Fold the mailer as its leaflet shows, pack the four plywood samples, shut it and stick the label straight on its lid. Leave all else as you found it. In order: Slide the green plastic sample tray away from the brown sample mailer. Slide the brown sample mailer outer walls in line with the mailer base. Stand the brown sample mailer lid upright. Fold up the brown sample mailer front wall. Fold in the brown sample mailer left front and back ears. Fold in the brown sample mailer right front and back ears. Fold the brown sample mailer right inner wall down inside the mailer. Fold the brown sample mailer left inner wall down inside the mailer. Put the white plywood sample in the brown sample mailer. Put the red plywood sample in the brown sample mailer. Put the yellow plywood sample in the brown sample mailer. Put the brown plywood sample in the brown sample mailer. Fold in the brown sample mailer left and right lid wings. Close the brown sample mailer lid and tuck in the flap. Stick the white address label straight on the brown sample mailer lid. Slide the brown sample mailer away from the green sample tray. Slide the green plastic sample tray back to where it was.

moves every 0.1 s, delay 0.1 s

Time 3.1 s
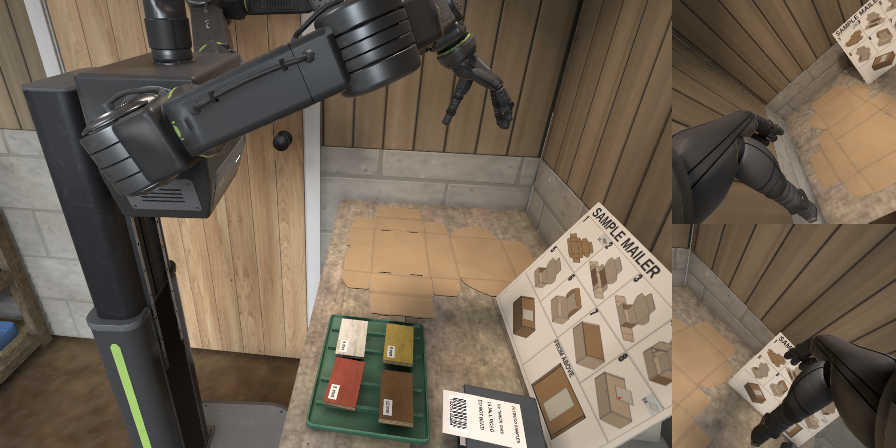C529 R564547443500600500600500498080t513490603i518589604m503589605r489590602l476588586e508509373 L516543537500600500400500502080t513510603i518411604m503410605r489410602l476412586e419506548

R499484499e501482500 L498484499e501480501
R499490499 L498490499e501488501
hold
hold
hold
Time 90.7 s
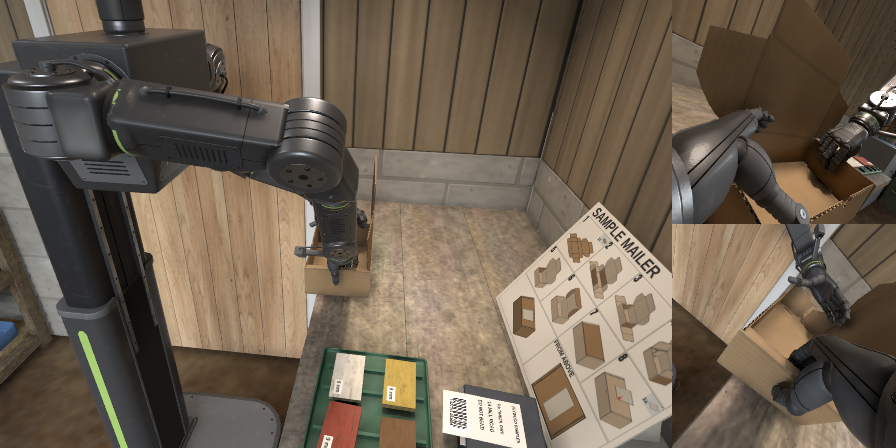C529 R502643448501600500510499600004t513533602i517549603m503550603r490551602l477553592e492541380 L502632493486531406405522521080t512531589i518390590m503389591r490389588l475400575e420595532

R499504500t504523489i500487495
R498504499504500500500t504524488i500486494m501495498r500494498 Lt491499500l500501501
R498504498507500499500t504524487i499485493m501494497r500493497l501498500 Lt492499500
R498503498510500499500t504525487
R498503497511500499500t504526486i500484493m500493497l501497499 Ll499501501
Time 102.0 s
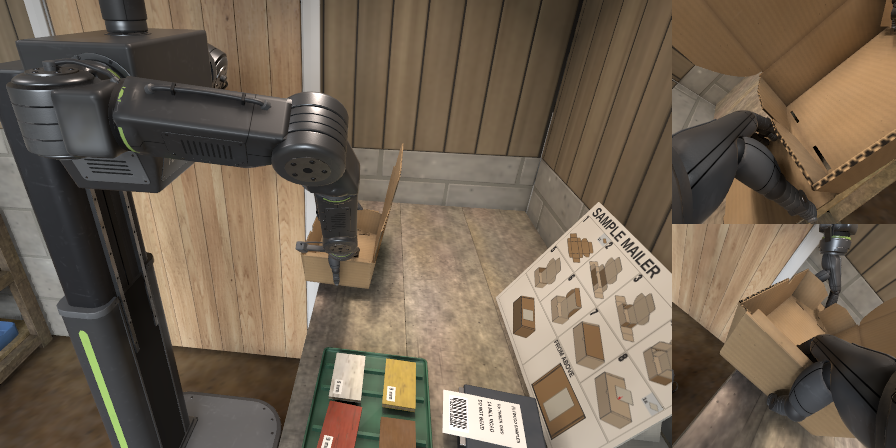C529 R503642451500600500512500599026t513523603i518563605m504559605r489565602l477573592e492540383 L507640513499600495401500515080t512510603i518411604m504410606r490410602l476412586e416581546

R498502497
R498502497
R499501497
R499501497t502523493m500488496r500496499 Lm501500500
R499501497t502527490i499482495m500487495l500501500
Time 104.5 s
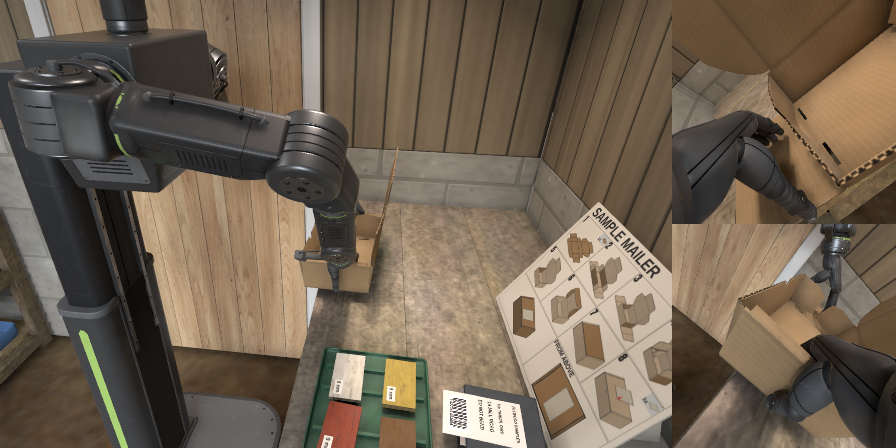C529 R503644449501600504512496599025t513521604i517561604m503557604r490562602l477573592e491544378 L507641513499600495401500515080t512510603i518411604m503412606r490410602l476412586e416581546

R498498496511500498500
R499498497512500498500
R499497497512500498500
hold
hold
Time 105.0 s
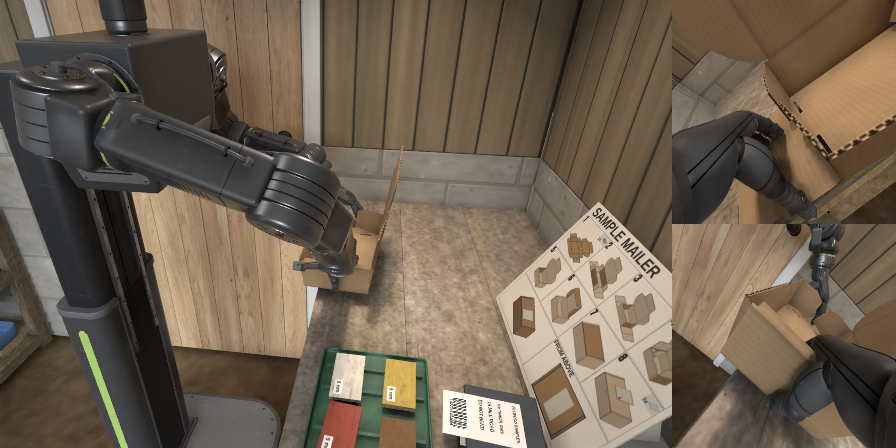C529 R503644448502598518511482598025t513521603i517561604m503557604r490562602l477573592e488553366 L507640513500600495401500515080t512511603i518411604m504409605r490410602l476412586e416581546

Lm499501500
hold
Lm499502500
R499498500502500499500t502532487i500481495m501488496r500495499 Lm499502501
R499499501497500500500
R499499503492500501500 Lm499502501
R499500504487500501500
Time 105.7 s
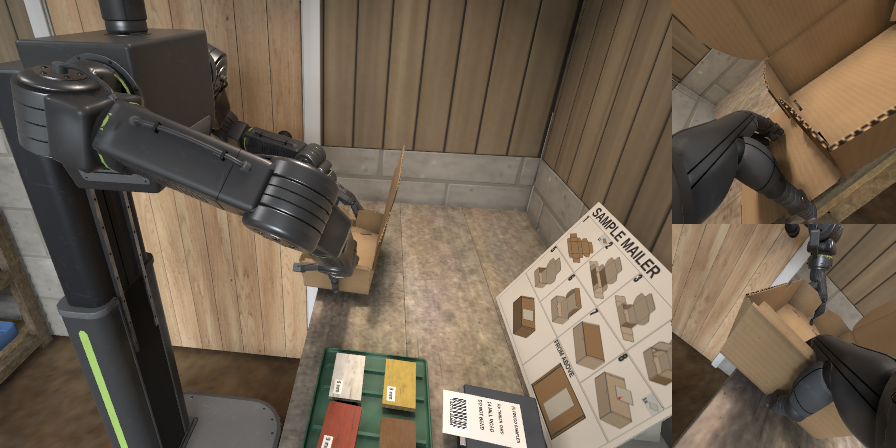C529 R503644447502599517511483598025t513521604i518561605m504557604r490562602l477573592e488553366 L507640513500600495401500515080t512510603i518411604m503410605r490410602l476412586e416581546

R499500503487500501500
R499500500495500500500t501534485m500490496
R499498497503500499500 Lm501499500
R499498496510500498500
R499498496512500498500
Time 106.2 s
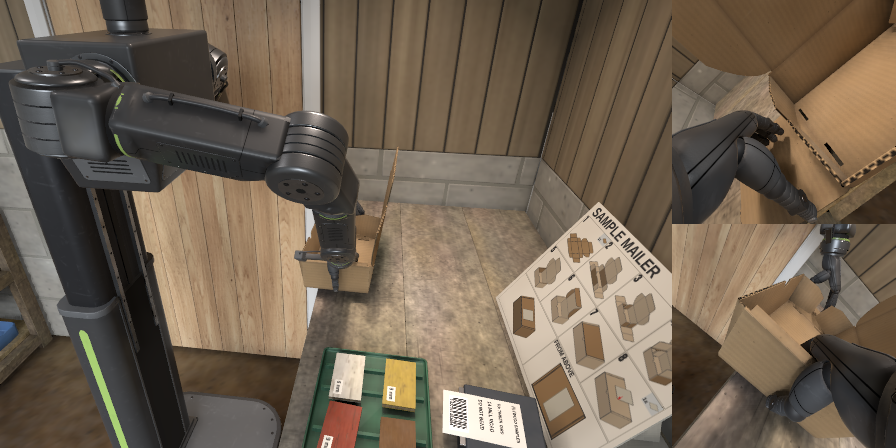C529 R503644449501600505511495599025t513521604i518560605m504556604r490561602l477573592e491545376 L507641513499600495401500515080t512510603i518411604m503411606r490410602l476412586e416581546

R499498497512500498500
R499497497511500498500
R499497498508500498500
R499498498t503533486r500495498
Lm499501500
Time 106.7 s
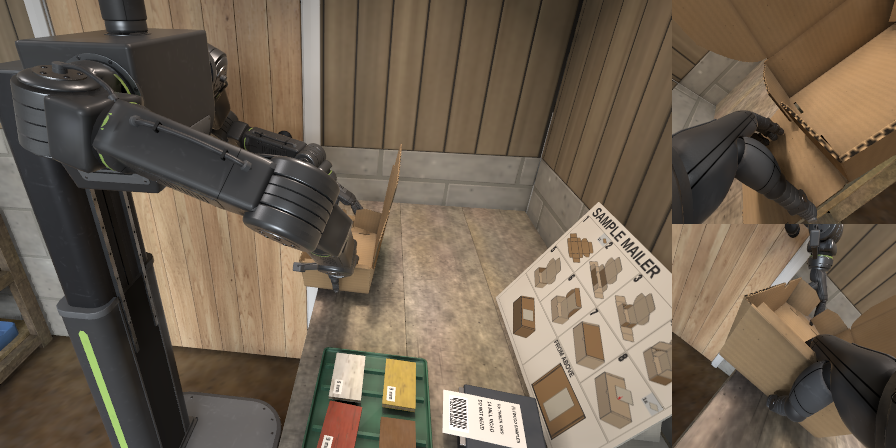C529 R503644448502598518511481598025t512521604i518561605m504556604r490562602l477573592e487554364 L507640513500600495401500515080t512510603i518411604m504409605r490410602l476412586e416581546

Lm499502500
hold
R499498500502500499500
R499498502497500500500
R499499503491500501500
R499500504487500502500
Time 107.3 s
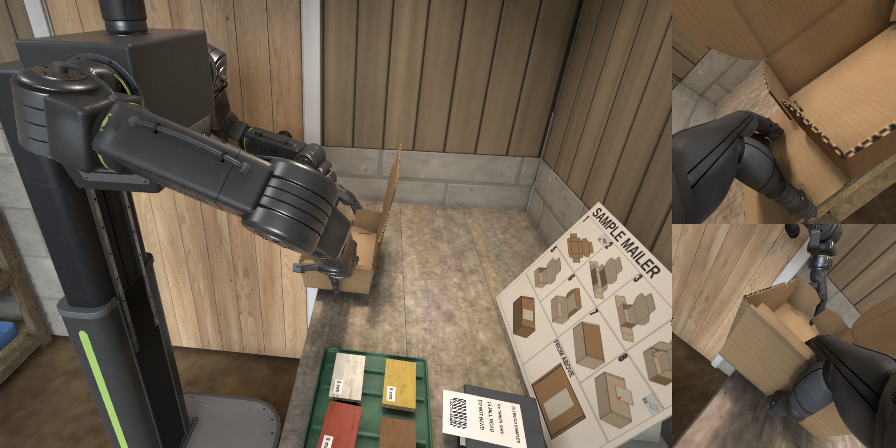C529 R503644447502598517511483598025t512521604i518560605m504556604r489562602l477573592e487553365 L507640513500600495401500515080t512510603i518411604m503410605r490410602l476412586e416581546

R499501503487500502500 Lm500502500
R499500500495500500500
R499498498503500499500 Lm501500500
R499497496510500498500 Lm501499500
R499497496512500498500
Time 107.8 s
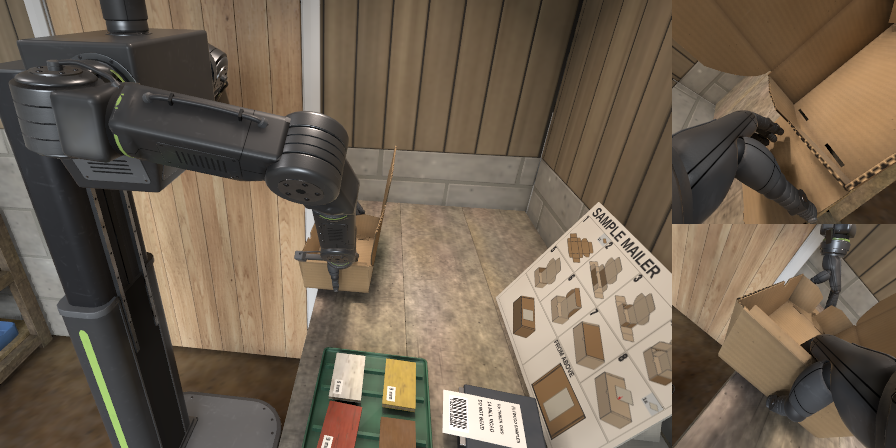C529 R503644448501600505511495599025t513521604i518560605m504556604r490561601l477573592e491545376 L507641513499600495401500515080t512510603i518411604m503412605r490410602l476412586e416581546

R499498496512500498500 Lm500499500
R499498497511500498500
hold
hold
Lm499501501
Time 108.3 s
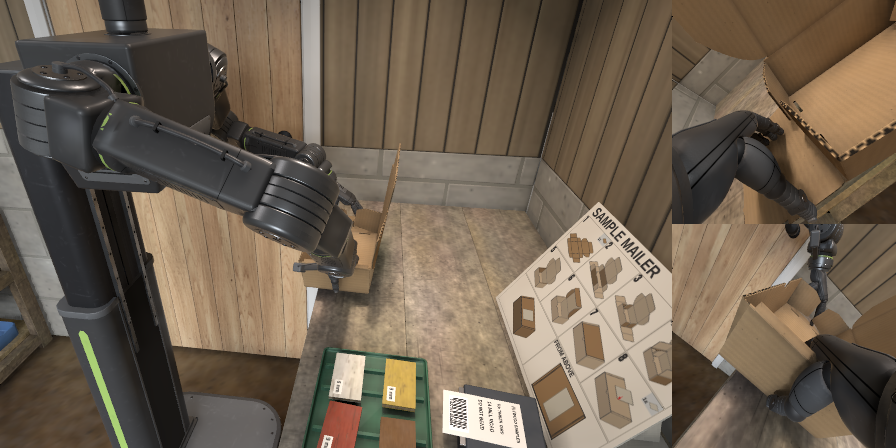C529 R503644448502598518511481598024t513521604i518560605m504556604r489561601l477573592e487554364 L507640513500600495401500515080t512510603i518411604m504409605r490410602l476412586e416581546

hold
hold
R498501501501499500500 L499485501500501500500
R498505503499497500500 L499470502501502500500m500502501
R498508505498496501500 L500456500503509500500
R498509506497495501500 L501453492505517499500m500501500
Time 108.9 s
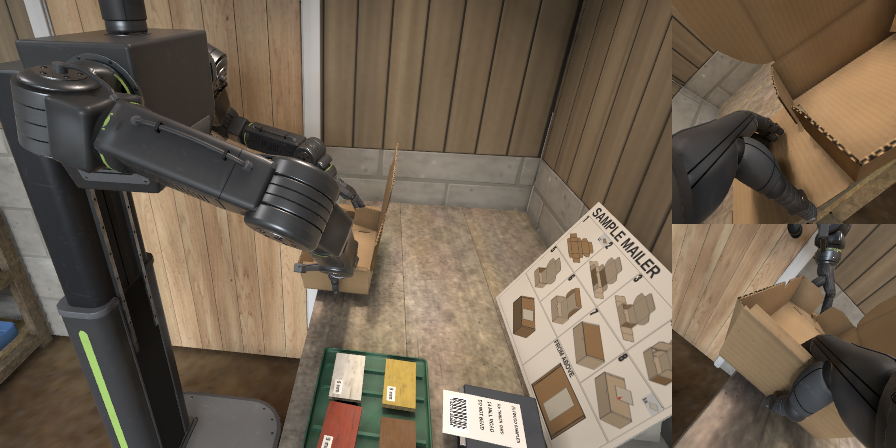C529 R503645448501599517509483598025t513521604i518560605m504556604r490561601l477573592e487554366 L507634513500600495401501516080t512510603i518411604m503411606r490410602l476412586e416578548

R498509505496496502500 L498465472504525499500m500500499
R498509504496496501500 L494482452502530499500
R498508502497497501500 L491496438500532499500
R499507501498498500500 L490503436499531499500m500499500
R498506500 L491514447498525499500
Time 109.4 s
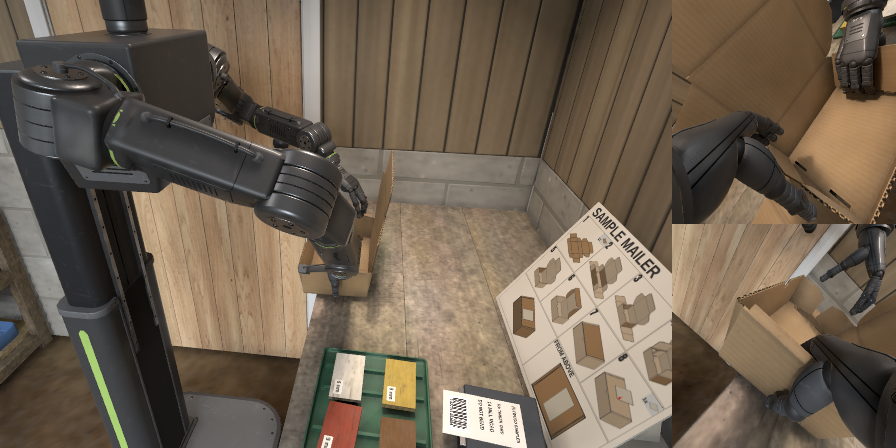C529 R502649450498599511503489599025t513521604i518560605m504556604r490561601l477573592e489554373 L507624498501600500415500553080t512510603i518411604m503411605r490410602l476412586e426569555

R499505499 L493527463498518499500
R498504499i500483495m500491498r500495498 L495541480
L497549491499505500500
L499551496
L499547498
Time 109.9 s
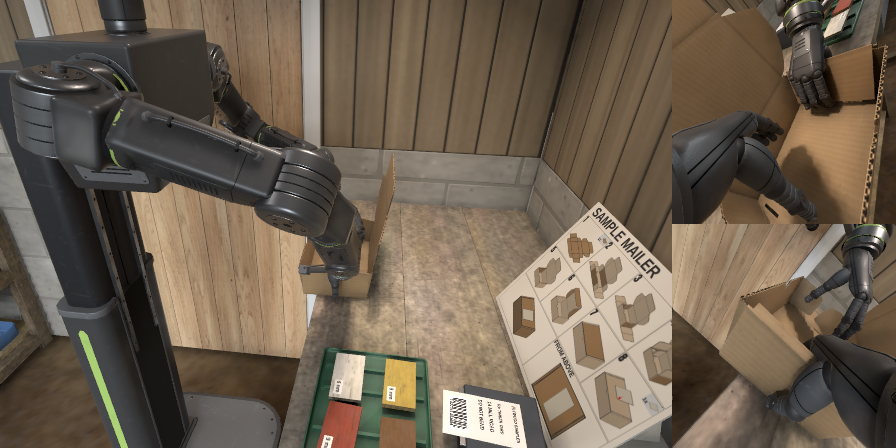C529 R502650450498599510503490599024t513521604i518560604m504556604r489561601l477573592e489555375 L505639485501600498428502569080t512510603i518411604m503410605r490410602l476412586e432579549

L499537499
L499526499
L500514500
R499503500t502531487i499481494r501495498
Lm500501501
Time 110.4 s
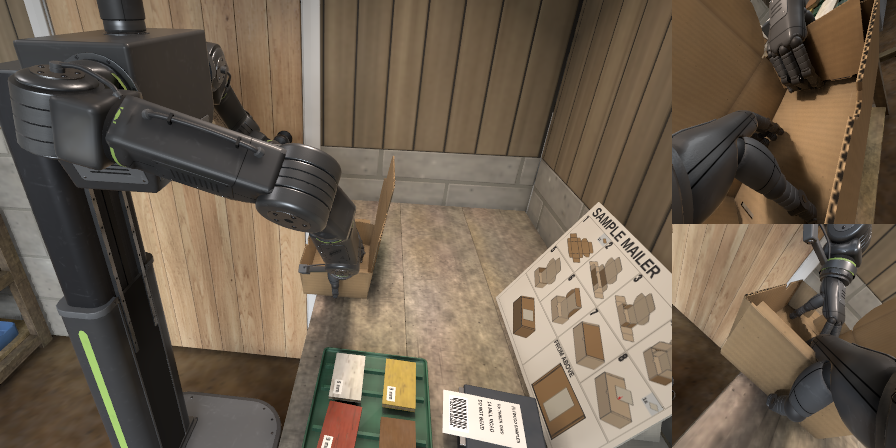C529 R502650450498600508503492600024t513522603i518561605m503556604r489561601l477573592e489554376 L505651485502600498428503570080t512511603i518411604m503410604r490410602l476412586e432584544

Lt501500500
hold
R499503500502500500500t501524492i500486496m500493498r500496499 L498506500
R499503501502501500500t500509498i500495499m500497499r500499500 Lm500501502
R499503502501502500500t500499500i500501500m500500501r500501500 Lt501498500
R499502504500502499500t500499500m500501500r500501500l500501500
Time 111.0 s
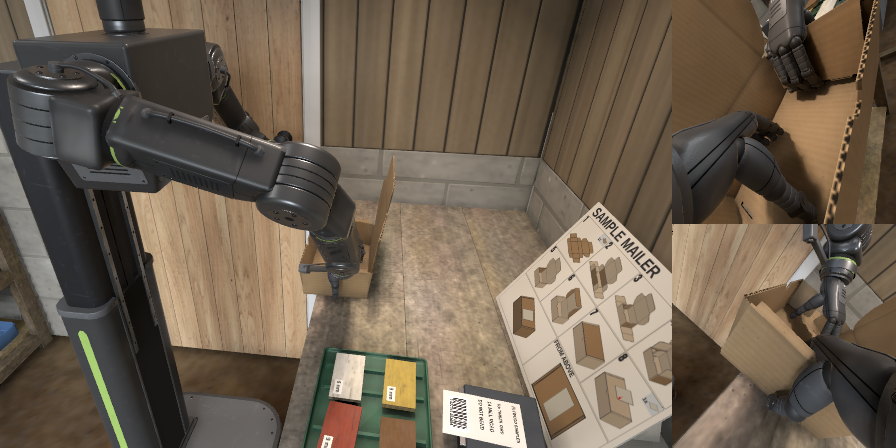C529 R502650450498600508503492600025t513521603i518561605m503556604r489562601l477573592e489553377 L505651485502600498428503570080t512511603i518411604m504410604r490410602l476412586e432584544

R499502506499503499500t500499500i500502500m500502500r500502500l500502499 Lt502498501
R500501507499503499500t500499500i500503500m500503500r500503500l500503499
R500501507498504499500t500496500i500507501m500508501r500506500l500506498 Lm500501502
R500501508497504499500t501491501i500515501m500515501r500511501l499511495 Lt502497501
R500500508497504499500t501485501i500522500m500520501r500514500l500511495 Lm500501502
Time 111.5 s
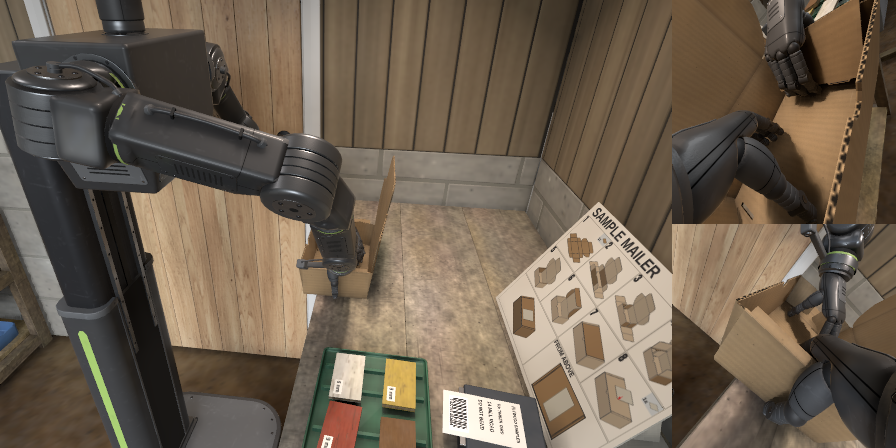C529 R502650452500600505508495600038t512512604i518565605m503562604r490567601l477577591e490552380 L505650485503600498428504570080t512512603i518411604m503411605r490410602l476412586e431584544

R500497508497503499500t501484500i499523498m500523499r500512500l499512494
R499492507t501488499i499518496m500519498l499507496
R500485505497502499500m500506499r500501500l500502499 Lt502496501m501499501
R499480503t500499501i500496502m500502501l500495503 Lt503496501m501498501
R500478501498503499500t500510502i500490504m500496502l500493504
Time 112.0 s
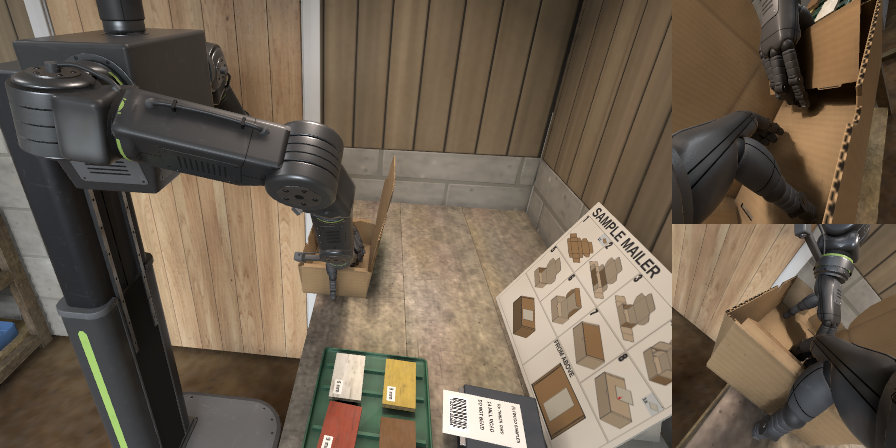C529 R502647454501600504511496599080t513493603i517592602m503586604r490581602l477587586e491548383 L505650485503600497428504569080t512511603i518411604m503411606r490410602l476412586e431584544

R500479500r500498501 Lt502496501m501499501
R500485499499502499500t500511502i500493502m500496501r500497501 Lt502496501
Rt500507501i500492502m500497500r499496501 Lt502495501
Rt500508501i500491502
Rt500510501i500491502m500498500l500499500 Lt502495501
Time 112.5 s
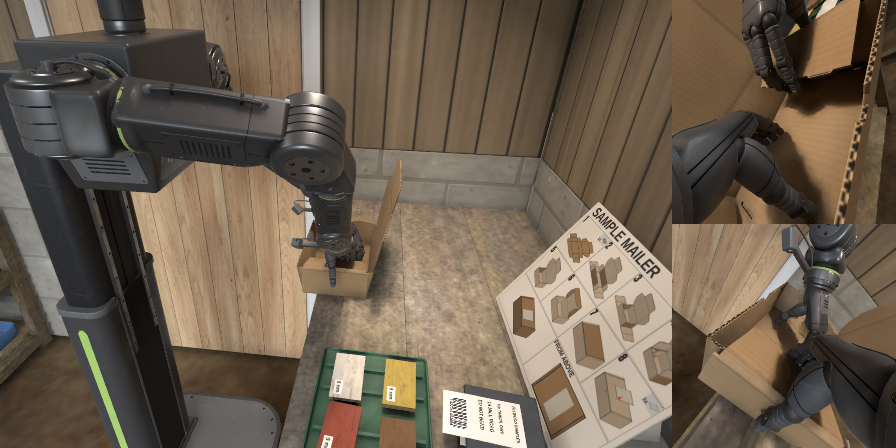C529 R502641454503600502513498599071t513500605i517586605m503582605r490581602l476581590e492540384 L505650485503600498428504570080t513510603i518411604m503410606r490410602l476412586e431584544

Rt500510501i500491502 Lt502495501m501499500
Rt500511501i500491502m500498500r499495500
Rt501511501i500490502 Lt501497500
Rt501512501i500490502 Lm501500501
Rt501513500i500489502m500499500r499494500
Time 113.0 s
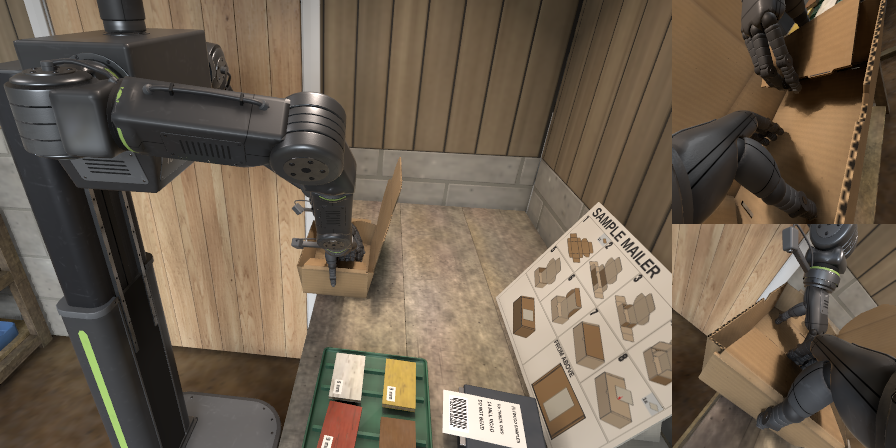C529 R502641454502600502513498599067t513502606i517584606m503580605r490581602l476580590e492540384 L505650486502600498428503570080t513509603i518411604m503410605r490410602l476412586e432584544

Rt501514500m500498500
Rt501514500i500488502r499493501 Lm501501501
Rt501515500i500487502m500498500r499492501
Rt501516500i500486502m500498500
Rt501518499m500498500 Lt501496501
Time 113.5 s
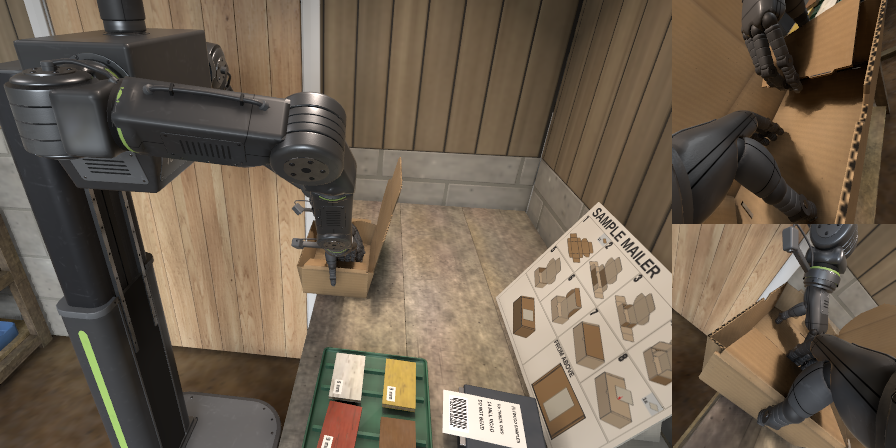C529 R502641454502600502513498599063t513505605i517582606m503578605r490580603l476580590e492540384 L505650485502600498428503570080t513510602i518411604m503410605r490410602l476412586e432584544

R500498499500501500500t501519499m500498500
Rt501520499i500486501m500498500
Rt501519499 Lm501501502
Rt501515500i500490501m500499500r499495500
Rt501512500i500493501m500501500r499499500
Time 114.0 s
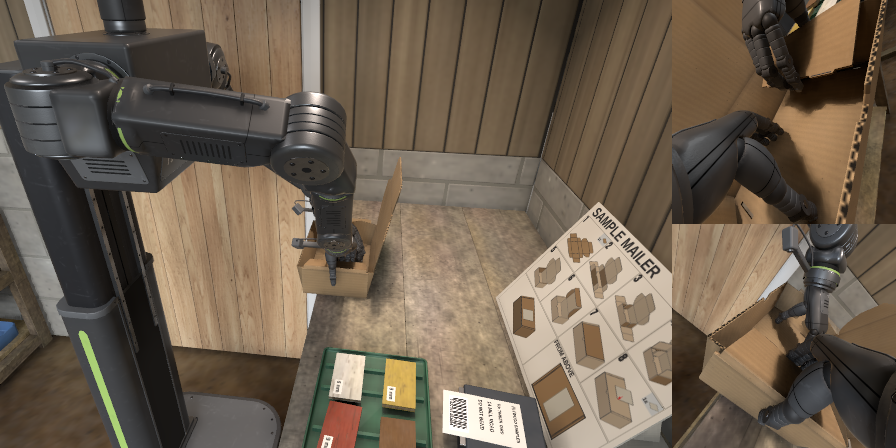C529 R502641454502600502514498599061t513505605i518581606m503578606r490579603l476580590e492540384 L505650485502600498428503569080t513510602i518411604m503410605r490410602l476412586e432584544

Rt501509500i500494501
R501498502t500504500i500497501r500499500
R501498504t500501500i500499500m500499500r500499500
R501498506501501501500t500499500i500500501m500501500r500500501l500501500 Lt500496501
R501498507i500501500r500501500l500502499
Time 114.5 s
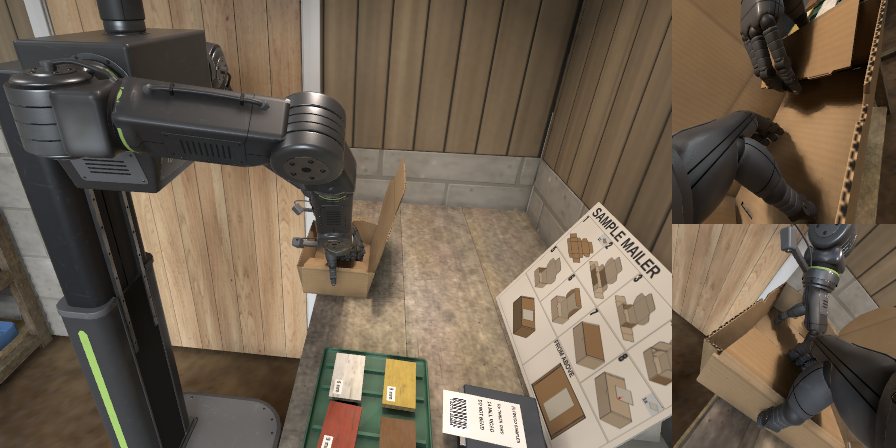C529 R502641455502600502514498599066t513502605i518583605m503579606r491581602l476580590e492540384 L505650485503600498428503569080t513510603i518411604m503410605r490410602l476412586e431584544

R501498507502501501500t500501501i500501500m500503500r499502500l500503499
R501498507502500500500t500500501i500501500m500504500r499504500l500503498
R500496504506500500500t500493499i500511495m500511499r499510498l500508495
R499493502511501498500t500490497i500513494m500512498r500511497l500510494
R498491500516501497500t500492497i500514492l500509494 L498507499501500502500
